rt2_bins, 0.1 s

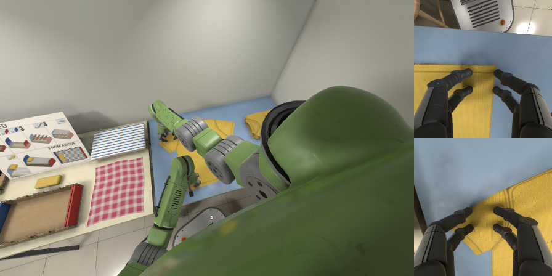R 637 -147 799, 0 0 -100, -32 -95 0, 37, tips 18 -26 147, 18 27 147, -18 27 147, -18 -27 147. L 316 -90 798, 0 0 -100, 31 95 0, 38, tips 18 27 146, 18 -27 146, -18 -27 146, -18 27 146. Base. Head -36 58. Camera 90 -41 1597, 43 -31 -85, -59 -81 0

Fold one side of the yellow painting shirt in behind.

0 128 128 128 128 128 128 180 128 128 128 128 128 128 128 128 128 128 128 128 128 128 128 128 128 128 178 128 128 128 128 128 128 128 128 128 128 128 128 128 128 128 128 128
